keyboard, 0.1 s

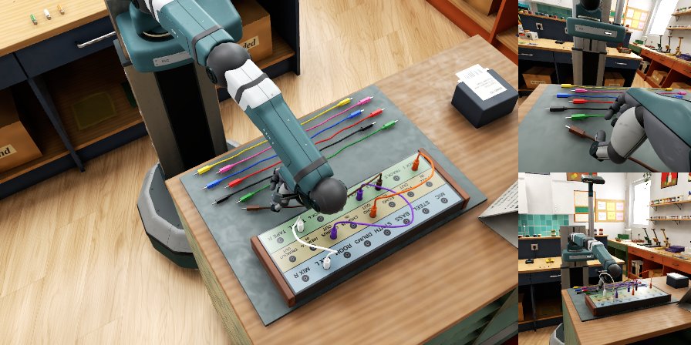R -52 1097 709, -53 85 -1, -1 0 100, 14, tips 17 27 107, 17 67 107, 6 44 74. Base. Camera 1147, -6 81 58, 100 7 0

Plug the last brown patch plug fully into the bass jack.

-
